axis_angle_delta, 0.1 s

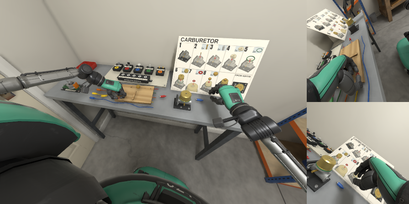R 523 -97 106, 60 27 -75, 68 32 66, 8, tips 15 35 124, 21 58 125, 4 58 125, -12 59 122, -28 61 110. L 418 385 10, 2 -3 -100, -47 88 -3, 2, tips 17 -34 106, 19 -59 108, 6 -43 74, -10 -40 66, -21 -39 60. Base. Head 21 45. Camera 114 30 466, 59 26 -77, 36 -93 -3

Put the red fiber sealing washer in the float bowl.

right position: 0.0 0.0 0.0; gripper: 0.8; thumb: 0.0 0.0 0.0; index: 0.0 0.0 0.0; middle: 0.0 0.0 0.0; ring: 0.0 0.0 0.0
left position: 0.0 0.0 -0.1; gripper: 0.2; thumb: 0.0 0.0 -0.1; index: 0.0 0.2 -0.1; middle: 0.0 0.0 -0.2; ring: 0.0 -0.1 -0.2; little: 0.0 0.0 -0.2
base: 0.0 0.0 0.0
